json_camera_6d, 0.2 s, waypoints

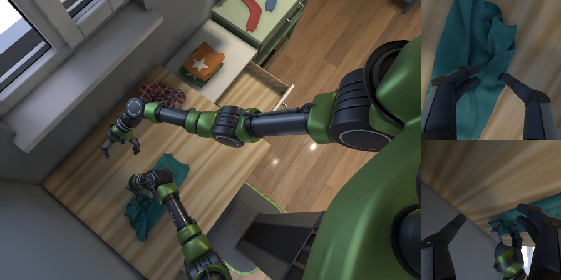R -355 51 1035, -22 66 72, 89 -17 43, 90, tips 0 -54 146, 12 53 146, -12 53 146. L -286 226 1080, -19 50 84, -95 -30 -3, 38, tips 0 28 146, 12 -27 147, -12 -27 146. Base. Camera 1918, 3 -28 -96
{"right": {"position": [-0.355, 0.051, 1.035], "rotation": [-0.405, -0.730, 0.551, 0.889, -0.172, 0.425], "gripper": 0.090, "thumb": [0.000, -0.054, 0.146], "index": [0.012, 0.053, 0.146], "middle": [-0.012, 0.053, 0.146]}, "left": {"position": [-0.286, 0.226, 1.080], "rotation": [-0.239, 0.809, -0.537, -0.952, -0.303, -0.033], "gripper": 0.038, "thumb": [0.000, 0.028, 0.146], "index": [0.012, -0.027, 0.147], "middle": [-0.012, -0.027, 0.146]}, "base": [0.000, 0.000, 0.000]}

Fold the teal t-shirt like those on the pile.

{"right": {"position": [-0.355, 0.051, 1.035], "rotation": [-0.405, -0.730, 0.551, 0.889, -0.172, 0.425], "gripper": 0.090, "thumb": [0.000, -0.054, 0.146], "index": [0.012, 0.053, 0.147], "middle": [-0.012, 0.053, 0.147]}, "left": {"position": [-0.293, 0.223, 1.054], "rotation": [-0.191, 0.876, -0.443, -0.973, -0.229, -0.032], "gripper": 0.040, "thumb": [0.000, 0.029, 0.146], "index": [0.012, -0.028, 0.147], "middle": [-0.012, -0.028, 0.146]}, "base": [0.000, 0.000, 0.000]}
